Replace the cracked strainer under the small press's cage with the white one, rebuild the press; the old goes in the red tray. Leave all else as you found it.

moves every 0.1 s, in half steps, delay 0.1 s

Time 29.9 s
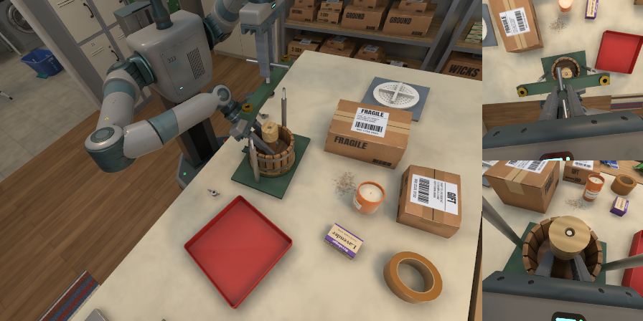C552 R505667389560577478465500406035e398606353 L505593397500600500450500414021e508547478

L540504623499508502500e575484611
L540508623500508500500e571492611
L539508622502508501500e565498609
R498494504 L537506621502506501500e559504609
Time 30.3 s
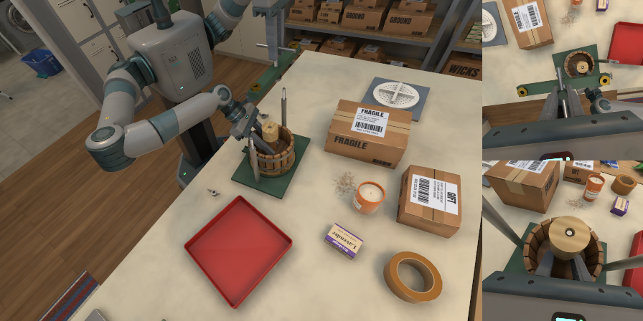C552 R506667389560577478465500406035e398606353 L512594417500600499445499416021e521544498

R498478504 L537506621502506501500e555508609
R498456504 L539508622500508500500e550516609
R499424502 L539506622500508500500e546520610
R499402502 L539508622500508500500e542524608
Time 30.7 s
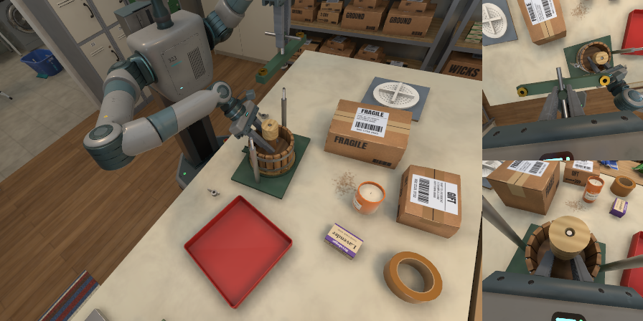C552 R506663389560577478465500406035e398605354 L519597438500600499442499419021e530544519

R497388501 L537506621502506501500e538528607
R497384501498502499500 L537508619502508501500e535534605
R496376500498506499500 L536514618502508501500e533540604
R489376500498512499500 L537524615500510500500e530548605
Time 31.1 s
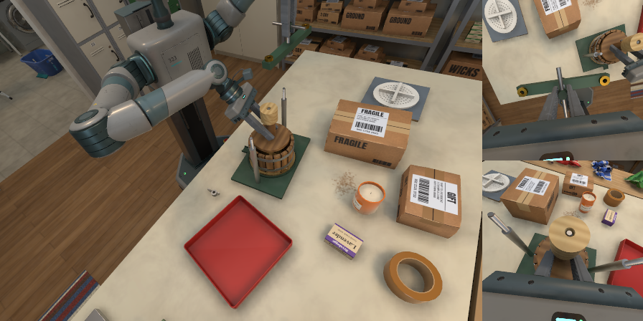C552 R506645389560577477465500406035e396594355 L526599458500600500438500422021e537549539

R457396493500516500500 L535540610500510500500e530556601
R422428490500518500500 L532556602500510500500e531564593
R390472483500518500500 L523574585502508501500e530568579
R374504481500516500500 L516588565502508501500e527568565
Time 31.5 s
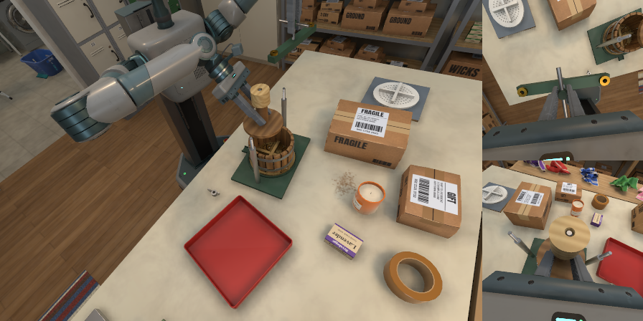C552 R496628388558576471455500411035e388581357 L533610479500600499433499426021e544561561

R367526478500516500500 L510602545502508501500e527566546
R365534475500514500500 L506610528500508500500e526562532
R368534469500514500500 L502616516501508498500e525558517
R372534460499514502500 L499618508500508500500e524554505
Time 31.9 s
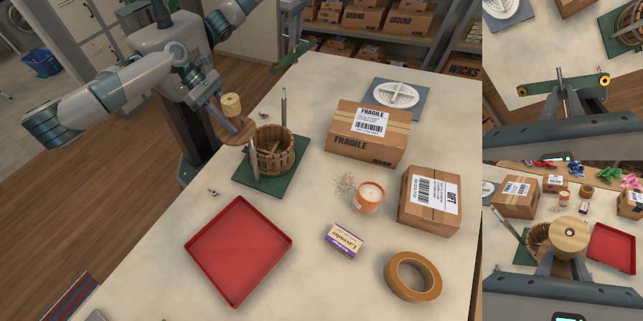C552 R474633384555576466448500415035e370585354 L535629485500600499429499429021e548573569

R375532446501516503500 L497618503502508501500e523550497
R383532432501516503500 L497616503502508501500e522548494
R393528419502518501500 L496606500500506500500e519544491
R402526408500518500500 L495594502500506500500e516540492
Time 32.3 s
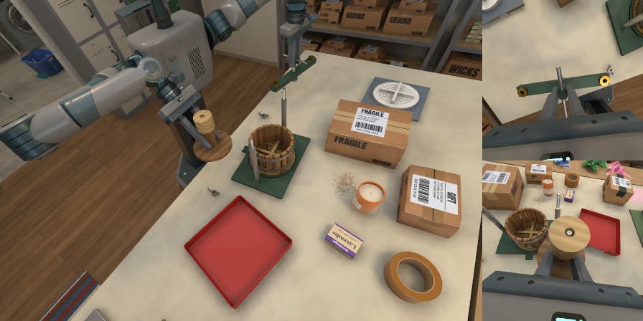C552 R456638375552577462441500419035e353590354 L535649485500600500426500432021e551580569

R412522399500518500500 L497572503e513530490
R419520391498516499500 L497554503e510522491
R426518385498516499500 L497536501e508514492
R429516382498516499500 L497526501e506510492
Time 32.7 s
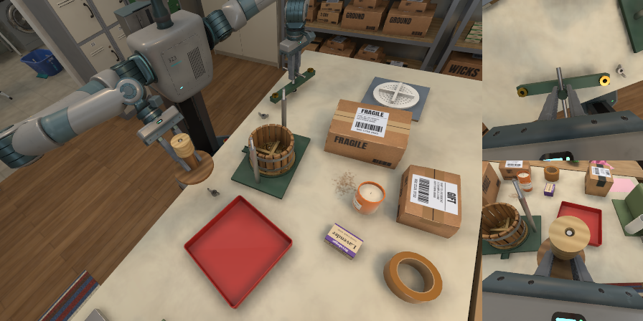C552 R440643354548577457433500426035e327602359 L535663485500600500425500434021e554586568

R431514383500516500500 L499512502e503506493
R431514383499516502500 L499502502e502502494
R431516385497516501500 Le500500494
R432516386498516499500
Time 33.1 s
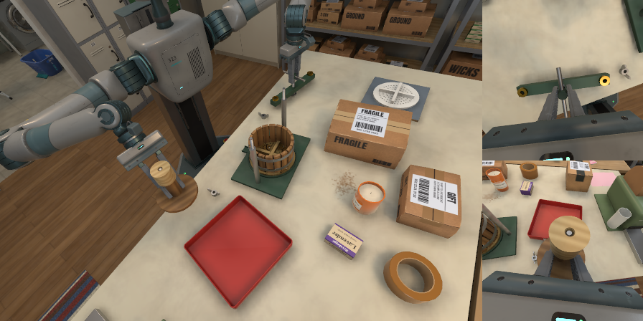C552 R430646336543577453427500432035e318607363 L535665485500600500425500434021e554587568

R432516386498514499500
R433514384498514499500
R431514383498516499500
R433522388498518499500
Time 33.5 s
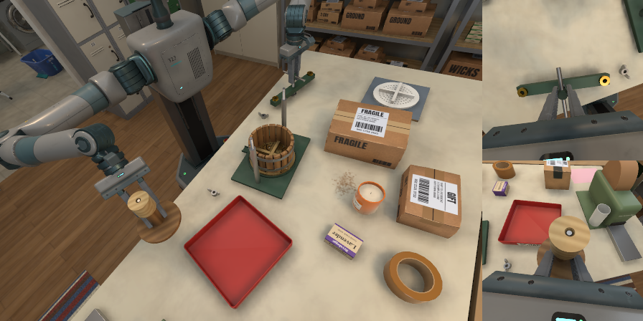C552 R418649315540577450421500438035e310611367 L535665485500600500425500434021e554588568

R444546405498518499500
R456574428497516501500
R474596457497514501500
R488602482500514500500e508510497
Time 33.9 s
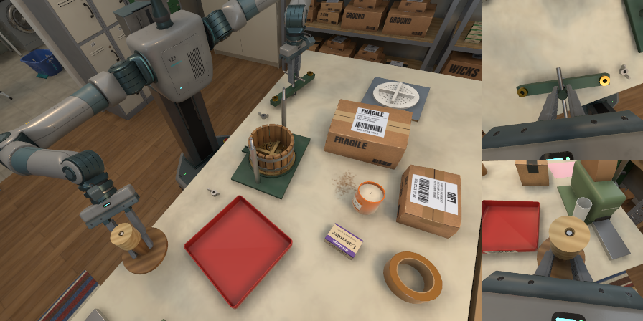C552 R409661298533577445415499447035e308615368 L535665485500600500425500434021e554588568

R496588498
R500568504
R500546506
R500532504
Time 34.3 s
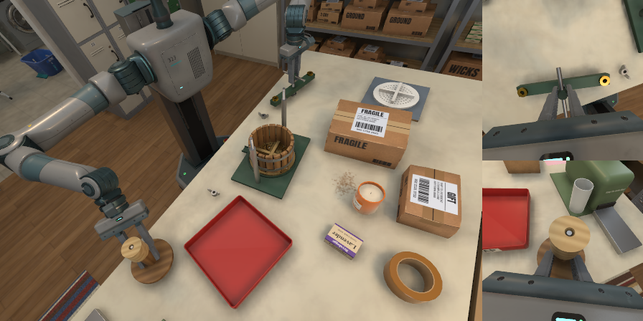C552 R408674297531577444413500451035e308616368 L535665485500600500425500434021e554587568

R500516504
hold
hold
hold
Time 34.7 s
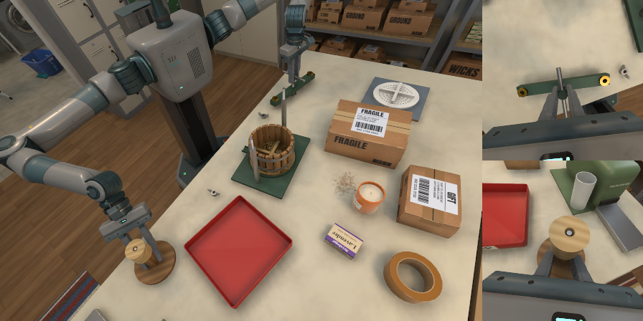C552 R408677298532577444413500451035e308617368 L535665485500600500425500434021e554587568

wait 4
L500494500
hold
hold
L497494501
hold
L497500501500500500525
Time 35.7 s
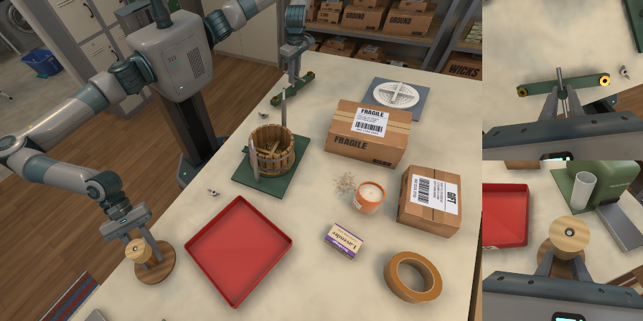C552 R408677298532577444413500451035e308617368 L535665485500600500425500434021e554587567

hold
L498500504
hold
L500494504
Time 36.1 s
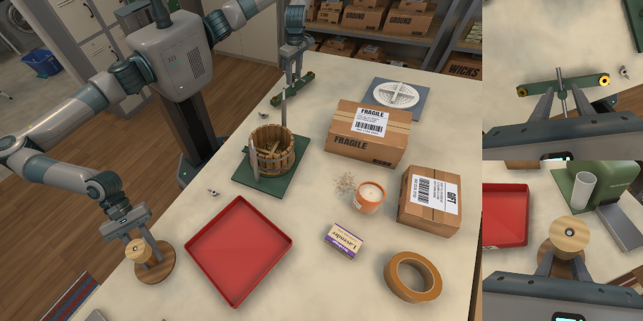C552 R408677298532577444413500451035e309617368 L535665485500600500425500434046e554587567

L499466502
L499434502500498500496
L499402502500494500500e483458504
L497388497500486500500e481448499
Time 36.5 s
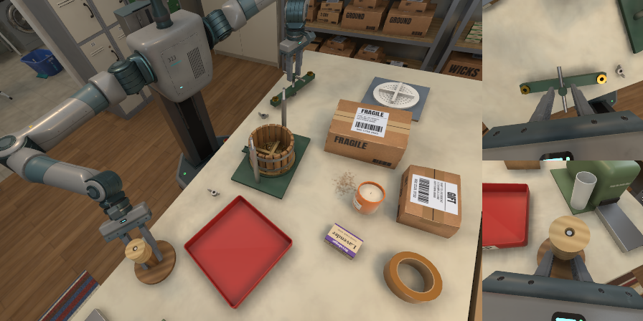C552 R408677298532577444413500451035e308617368 L535659485500600500425500433042e554586568

L485406474500476500500e484440472
L473436446500466500500
L459472416500460500500
L451494393500458500500
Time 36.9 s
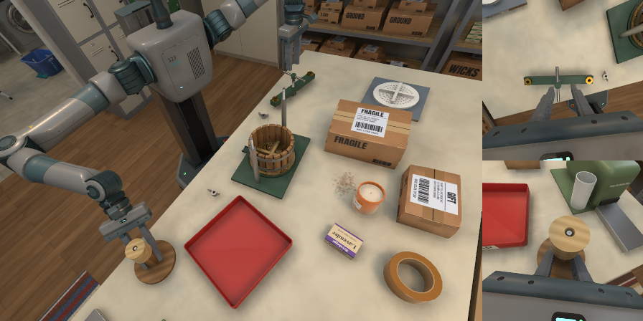C552 R408677298532577444413500451035e309617368 L532644479500600500436500423042e551576564

L444506384500456500500e490446362
L441510381500456500500e482450359
L441510381498456499500e475456360
L443512381497458501500e470466362
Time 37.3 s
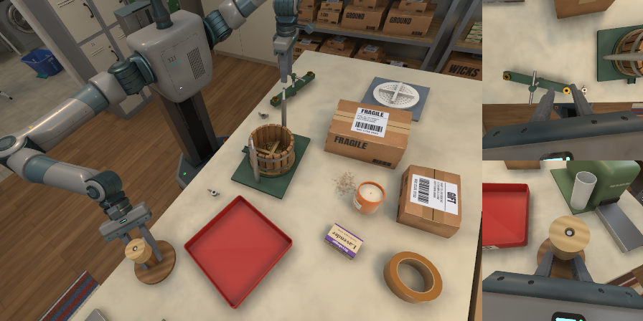C552 R408677298532577444413500451035e308617368 L523645459500600501458501409042e549566542

L443510381497458501500
L443510381497458501500
L443510381498456499500
L444510379498456499500e447488372
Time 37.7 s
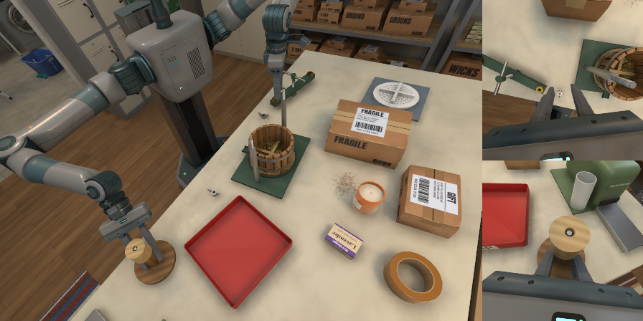C552 R408677298532577444413500451035e308617368 L513647438500600501483501401042e544561518

L443510381498456499500e441492376
L444510384497458501500e438498382
L450508395496462500500
L460506414496470500500
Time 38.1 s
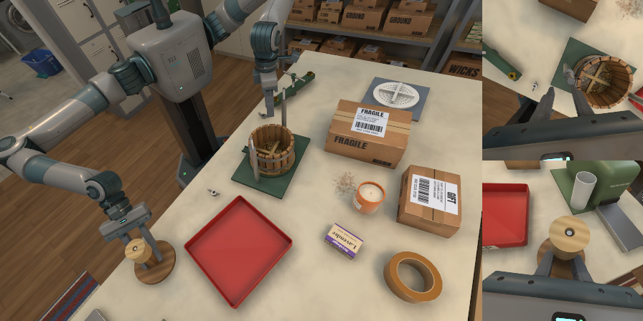C552 R408677298532577444413500451035e308617368 L503649417500600501509501400042e534559496

L475504446498480499500
L488500476
hold
hold
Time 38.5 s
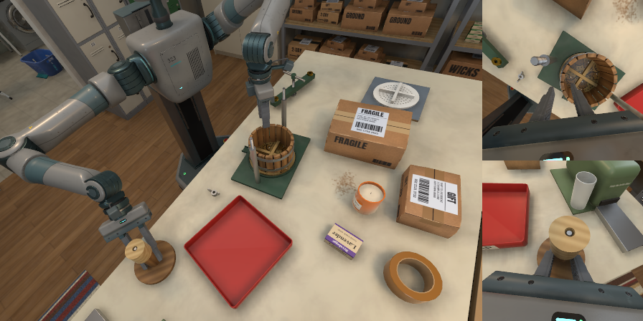C552 R408677298532577444413500451035e308617368 L499650408500600501520501402042e527560485

hold
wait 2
L502498505
hold
hold
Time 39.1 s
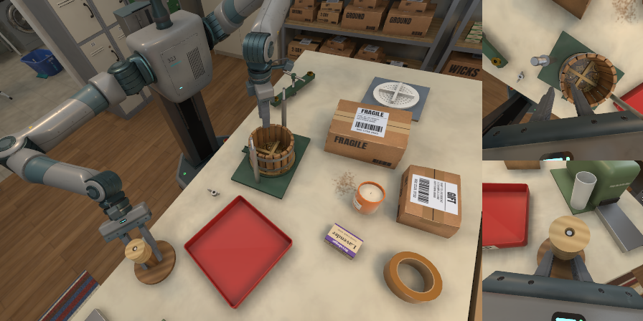C552 R408677298532577444413500451035e308617368 L499650408500600500520500402042e527560485

L501498503
hold
hold
L499528502
L498556504
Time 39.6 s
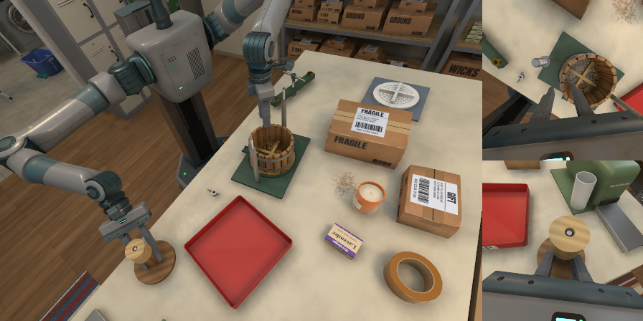C552 R408677298532577444413500451035e308617368 L499650408500600500520500402042e527560486

L498576504e508532480
L499572502497498501500
L499556502
L498540504
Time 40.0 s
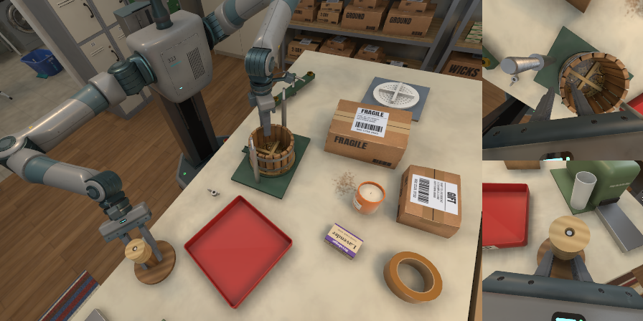C552 R408677298532577444413500451035e308617368 L499662408500600500521500402042e529564483

L498520504500500500500
hold
hold
L501500503500500500460
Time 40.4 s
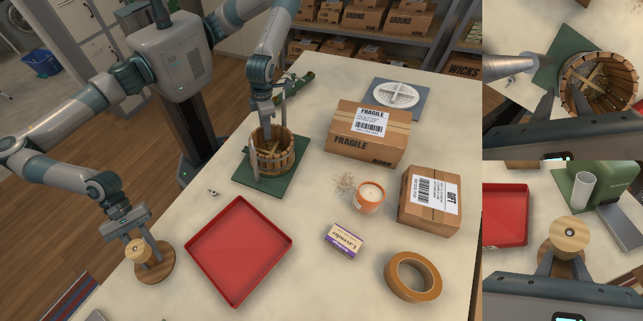C552 R408677298532577444413500451035e308617368 L499666408500600500521500402042e529566482

L501500503500500500460
L501498503500500500460
hold
hold
hold
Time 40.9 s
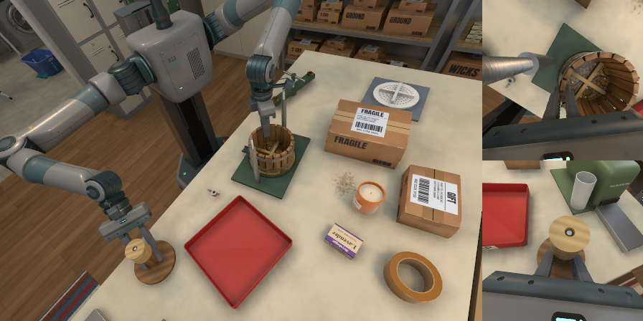C552 R408677298532577444413500451035e308617368 L499666408500600500521500402011e529567482

L499476502
L499452502
L499416502
L499388502e485452526
L501370503e479444530
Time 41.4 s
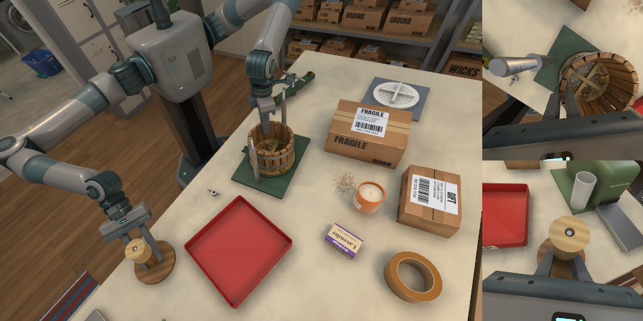C552 R408677298532577444413500451035e308617368 L499660408499600501521501402011e529564483

L499362502e475444529
L499360502e474450526
L499358502e472454521
L499358502e469456518
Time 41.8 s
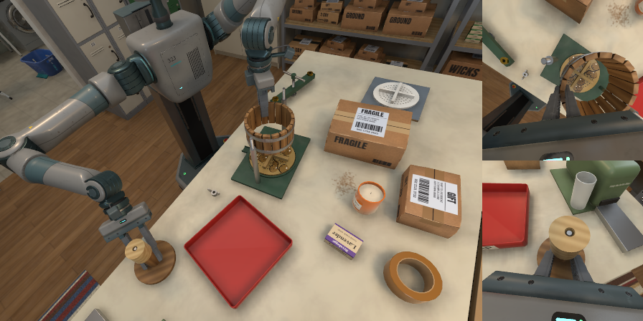C552 R408677298532577444413500451035e308617368 L499638408499600501521501402011e525555488

L498358504e466456514
L497360512e467456517
L494366526496502498500e470456526
L485390559e485454552
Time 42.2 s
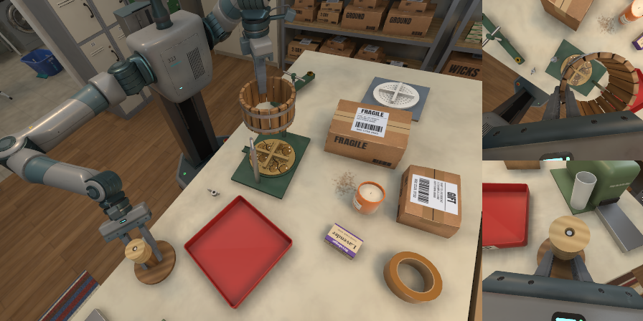C552 R408677298532577444413500451035e308617368 L499614408499600501521501402011e519547491

L482420592e500458578
L500448615e524470601
L530466621e539486609
L567478612e552502606
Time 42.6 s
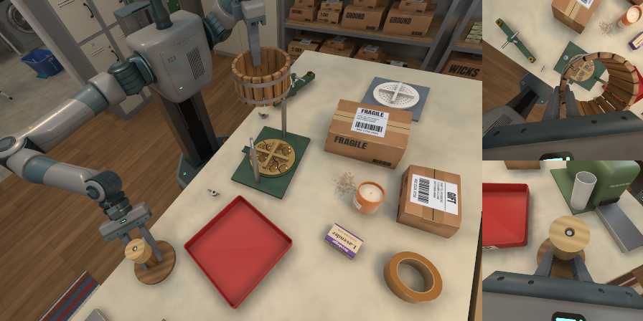C552 R408677298532577444413500451035e309617368 L497597424500600500520500402011e520539508

L590486602e554516600
L603488596e554524594
L605492593e551530592
L605506593e551536590
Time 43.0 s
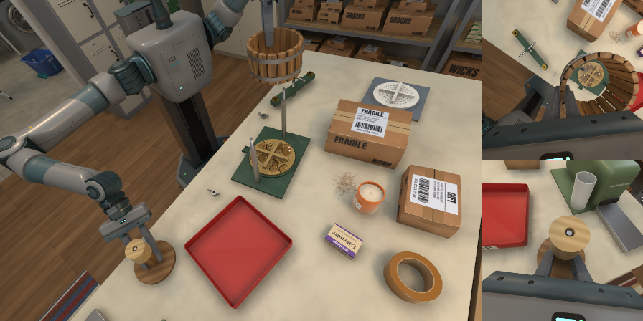C552 R408677298532577444413500451035e308617368 L512595441500600500520500402011e530542526

L602526589e551542586
L591554579e552552578
L575582565e551558566
L552606547e547560549
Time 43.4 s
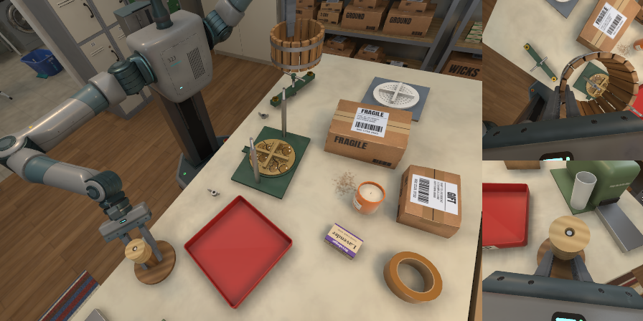C552 R408677298532577444413500451035e308617368 L527599454500600500520500402011e536547537

L533620531e543558533
L515628515e538556518
L506632507e536554506
L500634504e534554497
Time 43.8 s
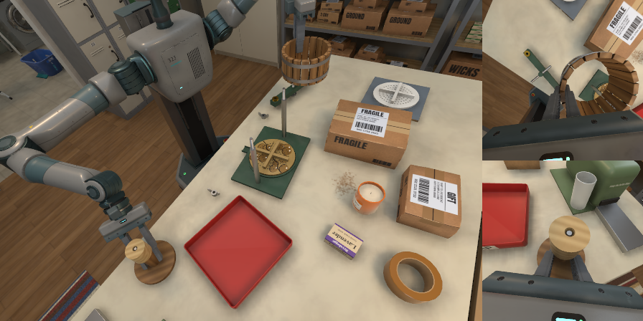C552 R408677298532577444413500451035e308617368 L534619460500600500520500402011e544557544

L498634504e534556492
L498634504e531556489
L499632502497502501500e529556486
L499624502e527552483
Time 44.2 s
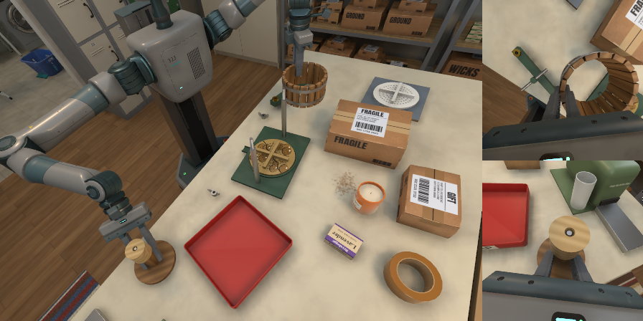C552 R408677298532577444413500451035e308617368 L535647460500600501520501402011e551569543

L499614502e525550482
L498592504e519542484
L498572504e514534486
L499548502
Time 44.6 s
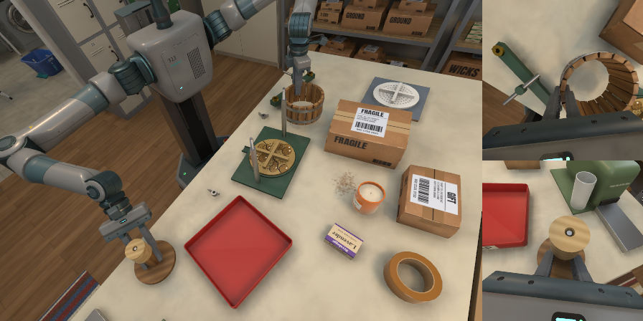C552 R408677298532577444413500451035e308617368 L535665460499600501519501402011e554575540

L499532502
L499516502
hold
L499498502496500498500
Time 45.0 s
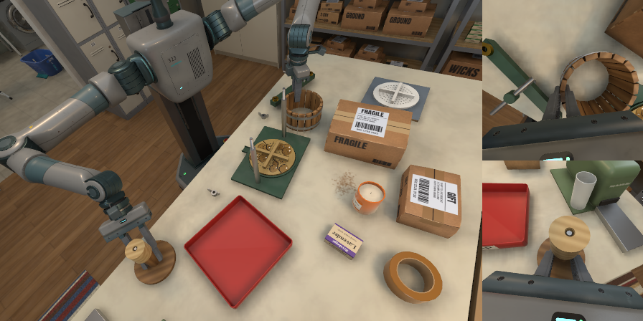C552 R408677298532577444413500451035e308617368 L535672460499600501519501402011e555579539

hold
hold
R499500502500500500517 L499500502500500500524
hold
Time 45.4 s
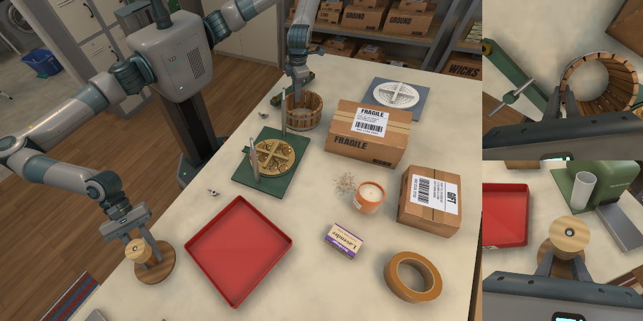C552 R408677298532577444413500451035e308617368 L534672460500600500519500402011e555579539

hold
hold
hold
hold
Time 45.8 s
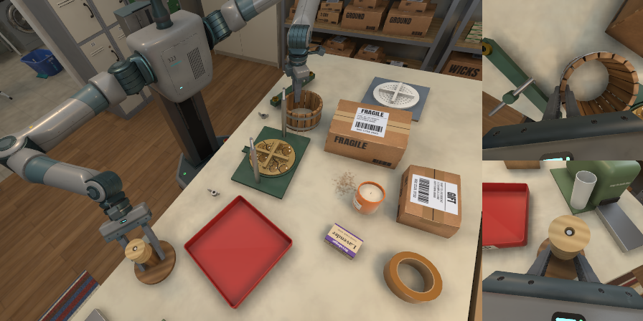C552 R408678298532577444413500451052e308617368 L534672460500600500520500402013e555579539

R498492506 L501494503
R489472521 L501466503
R480446539 L501434503498500499506
R470422557 L499400502499502497500
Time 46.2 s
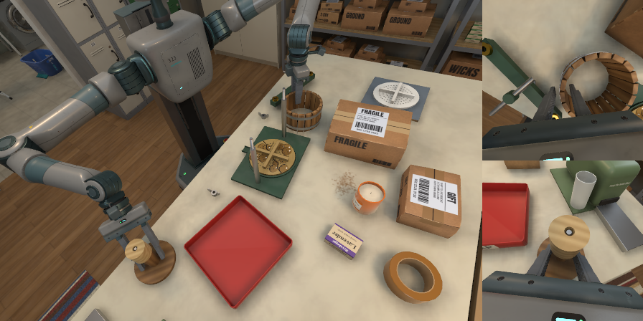C552 R408677298532577444413500451052e308617368 L535671460500600500519500402035e555578539

R466408568500500500512 L503388503499506497500e478452517
R477412577501500503500 L529400503499516493500
R498424584505502504500 L561428504498524488500
R537452589511504505500 L595466505497528486500
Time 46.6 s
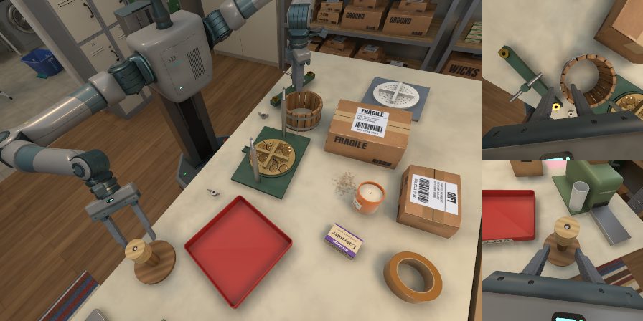C552 R402663309532577444413500451064e301617373 L536654460502600499516499401041e552571543

R572478592517506507500e571466449 L621496506497528486500
R595496595518506508500 L633514507497528486500
R601502596520506510500 L638518507497528486500e512530518
R599504597520506510500 L636516506498528484500
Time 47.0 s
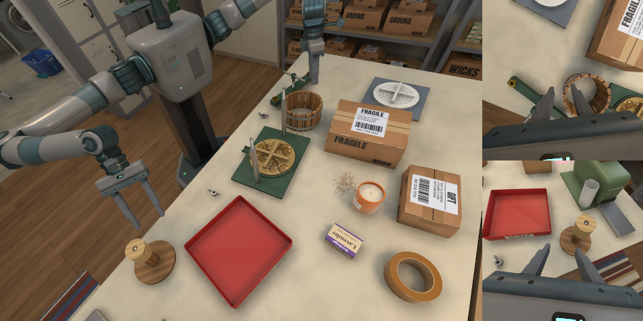C552 R414657326527583450411501454064e314610364 L557651461510599496497496400041e553576549

R599504597520506508500 L636514506496528483500
R599504595520506508500 L636514506496528483500
R599504595520506508500e639460456 L636516506496528483500
R601504596520506508500e643460463 L636516506496528483500
